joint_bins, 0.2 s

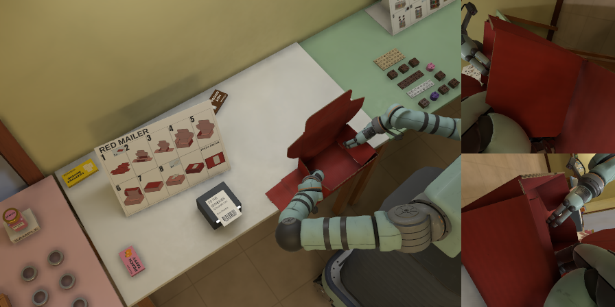R joints 15 28 -31 108 62 -63 -41, 424 -86 824, 47 3 -88, 6 100 7, 42, tips 12 14 104, 17 70 105, 4 67 105. L joints 58 58 -95 106 9 -16 21, 429 140 800, 54 -2 -84, 2 100 -1, 0, tips 13 -33 104, 18 -41 105, 4 -44 104. Torso joints 297. Base. Camera 6 855 2404, 38 -31 -87, -66 -76 -1

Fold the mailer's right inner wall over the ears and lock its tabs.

128 126 129 128 125 122 130 79 128 129 128 128 127 128 128 128 128 128 128 128 128 128 128 128 0 128 128 128 128 128 128 128 128 128 128 128 128 128
